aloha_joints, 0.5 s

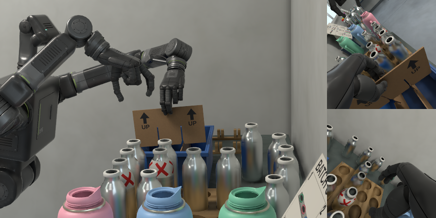R joints 133 68 -80 105 -96 88 -143, 499 -342 1125, 18 0 -98, 98 0 18, 63, tips 15 8 124, 24 86 126, 6 86 125, -10 40 66, -21 39 59. L joints 116 17 -88 65 132 -73 -49, 548 -36 1008, -1 -10 -99, 13 99 -10, 0, tips 17 -45 121, 21 -59 123, 5 -58 121, -9 -33 67, -20 -33 62. Torso joints 172. Base. Camera 778 -1748 1384, -14 97 -21, 99 13 -5
[2.019, 0.292, -1.536, 1.134, 2.311, -1.268, -0.860, 0.00, 0.017, -0.045, 0.121, 0.021, -0.059, 0.123, 0.005, -0.058, 0.121, -0.009, -0.033, 0.067, -0.020, -0.033, 0.062, 2.319, 1.187, -1.388, 1.833, -1.678, 1.540, -2.504, 0.66, 0.015, 0.008, 0.124, 0.024, 0.086, 0.126, 0.006, 0.086, 0.125, -0.010, 0.040, 0.066, -0.021, 0.039, 0.059, 0.172, 0.000, 0.000, 0.000]

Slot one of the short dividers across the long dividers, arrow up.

[2.001, 0.279, -1.568, 1.098, 2.351, -1.275, -0.884, 0.00, 0.018, -0.055, 0.116, 0.021, -0.053, 0.121, 0.004, -0.054, 0.119, -0.010, -0.033, 0.068, -0.020, -0.034, 0.063, 2.325, 1.184, -1.385, 1.829, -1.676, 1.546, -2.505, 0.65, 0.015, 0.007, 0.124, 0.024, 0.085, 0.126, 0.006, 0.087, 0.125, -0.010, 0.040, 0.066, -0.021, 0.039, 0.060, 0.170, 0.000, 0.000, 0.000]
